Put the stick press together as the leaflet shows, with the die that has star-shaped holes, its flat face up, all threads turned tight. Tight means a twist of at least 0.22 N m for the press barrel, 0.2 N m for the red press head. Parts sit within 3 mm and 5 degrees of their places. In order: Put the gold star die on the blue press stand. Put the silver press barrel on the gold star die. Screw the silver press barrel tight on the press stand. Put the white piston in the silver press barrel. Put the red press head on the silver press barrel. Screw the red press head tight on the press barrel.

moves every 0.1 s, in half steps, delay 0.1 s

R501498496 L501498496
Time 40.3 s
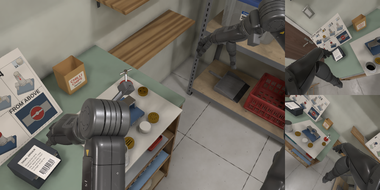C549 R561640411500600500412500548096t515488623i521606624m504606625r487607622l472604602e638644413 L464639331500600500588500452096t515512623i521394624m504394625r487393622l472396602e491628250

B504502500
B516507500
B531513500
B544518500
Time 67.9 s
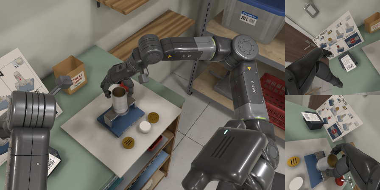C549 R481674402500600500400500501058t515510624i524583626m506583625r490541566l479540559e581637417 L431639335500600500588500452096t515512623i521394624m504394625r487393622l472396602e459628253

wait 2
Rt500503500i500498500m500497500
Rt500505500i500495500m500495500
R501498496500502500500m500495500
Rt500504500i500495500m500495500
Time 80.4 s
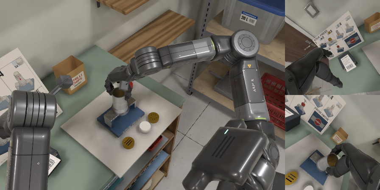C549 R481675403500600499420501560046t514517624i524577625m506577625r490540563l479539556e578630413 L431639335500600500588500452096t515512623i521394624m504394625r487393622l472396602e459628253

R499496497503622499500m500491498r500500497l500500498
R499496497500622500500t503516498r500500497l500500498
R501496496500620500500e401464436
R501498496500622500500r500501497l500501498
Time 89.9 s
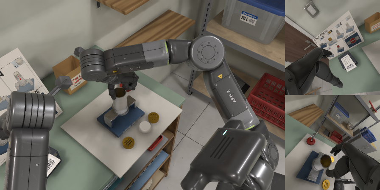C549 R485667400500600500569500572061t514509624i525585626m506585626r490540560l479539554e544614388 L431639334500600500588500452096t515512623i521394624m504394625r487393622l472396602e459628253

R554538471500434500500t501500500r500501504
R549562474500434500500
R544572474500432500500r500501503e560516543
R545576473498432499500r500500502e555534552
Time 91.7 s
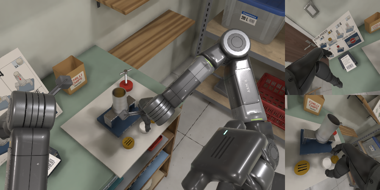C549 R505696389500600500481500598061t515509624i524584626m506585625r490540566l478539559e570627411 L431639335500600500588500452096t515512623i521394624m504394625r487393622l472396602e459628253

R501534498t500502500i500499500m500499500r499500500l501500500
R501530498t500498500r500500501l500500501
R503524499l500500501
R503512499t500497500
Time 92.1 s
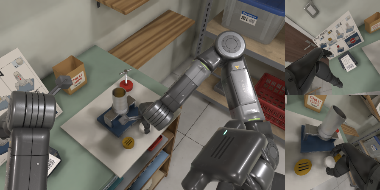C549 R505703389500600500481500598053t515514624i524582626m506582625r490540565l479539559e567630412 L431639335500600500588500452096t515512623i521394624m504394625r487393622l472396602e459628253

hold
R501498498
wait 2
R501498498t500505500i500495500m500495500
hold
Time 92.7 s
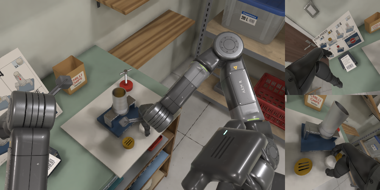C549 R505705389500600500481500598056t515511624i524582626m506582625r490540566l479539560e567631412 L431639335500600500588500452096t515512623i521394624m504394625r487393622l472396602e459628253

Rt500505500i500495500
Rt500504500i500494500m500495500
Rt500504500i500494500m500495500
Rt500504500i500494500
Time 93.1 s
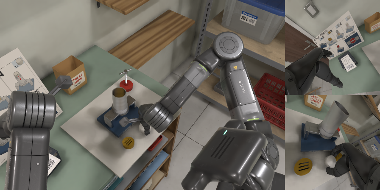C549 R505705389500600500481500598043t515517624i524575626m506576625r490540566l479539560e567631412 L431639335500600500588500452096t515512623i521394624m504394625r487393622l472396602e459628253

Rt500504500i500494500m500495500
Rt500499500i500499500m500495500
Rt500501500i500497499m500499500
Rt500507499i499496499m500499499r500500499l500500499
Rt501512498i499494499m500498499r500500497l500500497
Rt501512498l501500497
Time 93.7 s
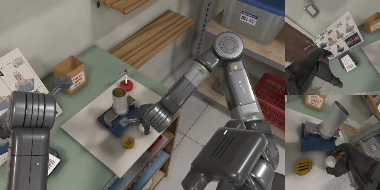C549 R505705389500600500481500598039t515518625i524571625m506572625r490540566l479539559e567631412 L431639335500600500588500452096t515512623i521394624m504394625r487393622l472396602e459628253

R501492498t501512498i500493499m500496499r500500497
R501484498m500495499r500500497l501501497
R498464499500502500500
R496442501500508500500i499493498r500500497e510472489
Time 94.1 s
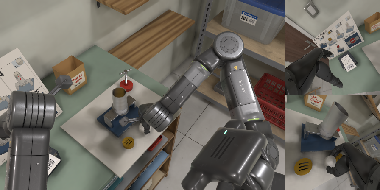C549 R505704389500600500481500598037t515520624i524571626m506572625r490540563l479539556e567630412 L431639335500600500588500452096t515512623i521394624m504394625r487393622l472396602e459628253

R491418503500514500500t501512498r500500497l500500498e508462482
R485402508500522500500l500500498e502458475
R480394510500526500500r499501497l500500498e494460473
R477390511500530500500e487458468
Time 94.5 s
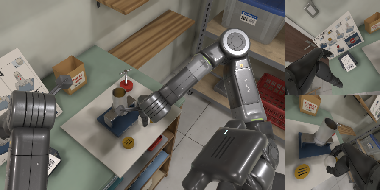C549 R503690390500600500489500599036t515520624i524571625m506571625r491540559l479540553e569624409 L431639335500600500588500452096t515512623i521394624m504394625r487393622l472396602e459628253

R475392511500530500500e481460467
R472394514500532500500r500501499l500501499e475460462
R462410519500532500500
R446434529500530500500
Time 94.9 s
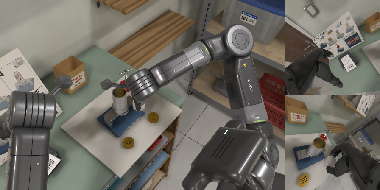C549 R498670393500600499510501600036t515520624i524571625m506571625r490541557l479540552e566616403 L431639335500600500588500452096t515512623i521394624m504394625r487393622l472396602e459628253

R434464535501528498500r500501499l500501499
R429488538503526499500
R441502531502520501500
R462508521501514503500
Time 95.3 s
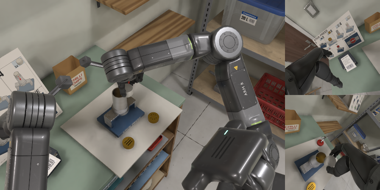C549 R486661400501600499528501596036t515520624i524571625m506571625r490542556l478542551e555615397 L431639335500600500588500452096t515512623i521394624m504394625r487393622l472396602e459628253

R482506511
hold
hold
hold
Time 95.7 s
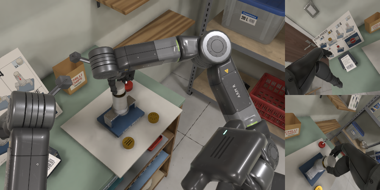C549 R481663403500600499534501594036t515520624i524571625m506571625r490542556l478542551e549616395 L431639335500600500588500452096t515512623i521394624m504394625r487393622l472396602e459628253

hold
R503504499
R503510499
R503516499
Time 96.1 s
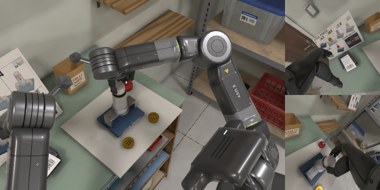C549 R481664403500600500534500594036t515520624i524571625m506571625r490542556l478542551e550616395 L431639335500600500588500452096t515512623i521394624m504394625r487393622l472396602e459628253

R503516499
R503518499
R503516499
hold
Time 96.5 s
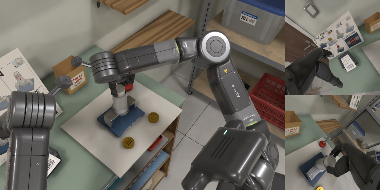C549 R481667403500600500534500594036t515520624i524571625m506571625r490542556l478542551e549618396 L431639335500600500588500452096t515512623i521394624m504394625r487393622l472396602e459628253

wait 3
R501498498
Rt501506499i499496499m500497499
Rt501500500i500499500m500499500
Rt500499500i500501500m500501500
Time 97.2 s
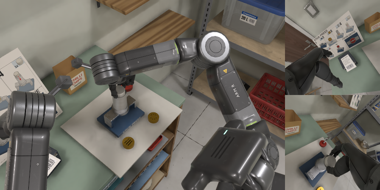C549 R481668403500600500534500594037t515520624i524571625m506571625r490542556l478542551e549618397 L431639335500600500588500452096t515512623i521394624m504394625r487393622l472396602e459628253

R503496497500502500500t500499500i500502500m500502500
Rt500498500i500503500m500503500
R501496498t500497500i500503500m500503500
R501492503502502501500t500492500i500509500m500509500r500500503l500499503
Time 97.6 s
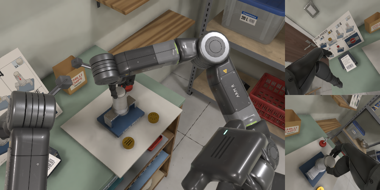C549 R481668403500600500535500594041t515518624i524573625m507573625r490542556l478542551e549618396 L431639335500600500588500452096t515512623i521394624m504394625r487393622l472396602e459628253

R503486505502504501500t500488500i500514500m500513500r500499504
R506476521505512504500t500491500r500497505l501498506
R510466541508524507500m500507500r500499506l500499504e502490492
R513468563513538513500l500500503
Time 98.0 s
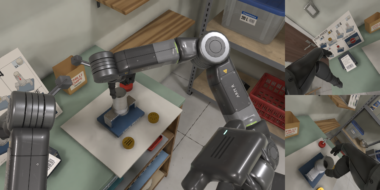C549 R481666404499600501538499592063t515507625i524586626m507585625r490541560l478541554e549618396 L431639335500600500588500452096t515512623i521394624m504394625r487393622l472396602e459628253

R513478576517548514500r500501503l500500502
R514504578520556517500i499500500r500500502
R513536570520558517500
R512566559522558518500l500500501
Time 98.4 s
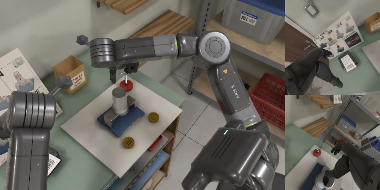C549 R483662418492599512563496577067t515506624i524588625m507588625r490541565l478540558e549618396 L431639335500600500588500452096t515512623i521394624m504394625r487393622l472396602e459628253

R508584551522558516500r500500501
R508592547520556515500
R508594545520556517500
R507588542518550516500l501499501
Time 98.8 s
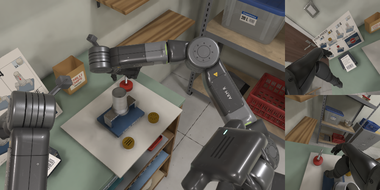C549 R484677430490595529588495547067t515506624i523588625m507588625r490540566l478540559e544626399 L431639335500600500588500452096t515512623i521394624m504394625r487393622l472396602e459628253

R505576535515540513500
R503560528510526508500
R501538517505512504500
R499518508
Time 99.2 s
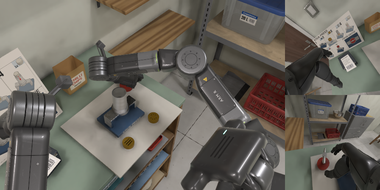C549 R485693438492591541598500521067t515506624i523588625m507588625r490540566l479539560e539635402 L431639335500600500588500452096t515512623i521394624m504394625r487393622l472396602e459628253

hold
R503500499
R503498497500500500500
hold
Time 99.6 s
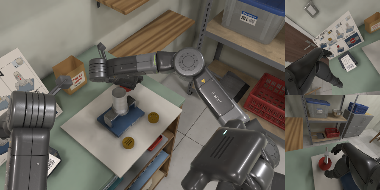C549 R485695439492591541598500519067t515506624i523588625m507588625r490540566l479539560e539637402 L431639335500600500588500452096t515512623i521394624m504394625r487393622l472396602e459628253

R501500498
R499512504e489506496
R498526512
R498538518
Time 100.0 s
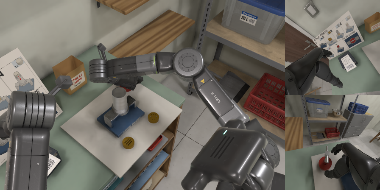C549 R485697440492591541598500519067t515506624i523588625m507588625r490540566l479539560e538637402 L431639335500600500588500452096t515512623i521394624m504394625r487393622l472396602e459628253

R498542520
R499538516
R498530512
R500516506
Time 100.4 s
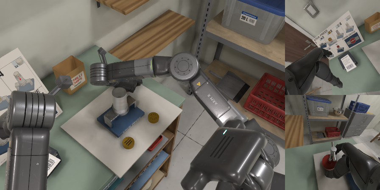C549 R484705443492591541598500519067t515506624i523588625m507588625r490540566l479539560e536642402 L431639335500600500588500452096t515512623i521394624m504394625r487393622l472396602e459628253

hold
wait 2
Rt500503500i500498500m500497500
Rt500505500i500495500m500495500
hold
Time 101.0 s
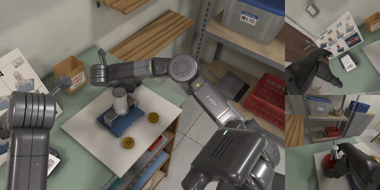C549 R484706444492591542598500519067t515506624i523587625m507588625r490540566l479539560e536644402 L431639335500600500588500452096t515512623i521394624m504394625r487393622l472396602e459628253

Rt500505500i500495500
Rt500504500i500495500m499495500
Rt500499500i500495500
Ri501500500
Ri500501500
Rm500495500
